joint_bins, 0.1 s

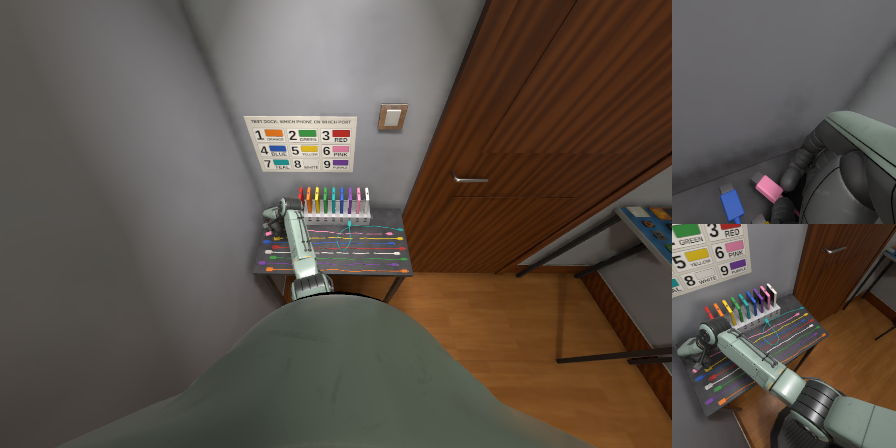R joints -18 27 64 24 -65 -21, 652 300 791, -20 14 -97, 77 63 -7, 1, tips 22 40 128, 25 69 131, 8 52 82, -13 49 72. Torso joints 674. Base. Camera 102 2 1644, 58 1 -82, 2 -100 0

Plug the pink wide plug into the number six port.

128 128 129 128 127 129 0 128 128 128 128 128 128 128 129 129 128 128 129 128 128 128 128
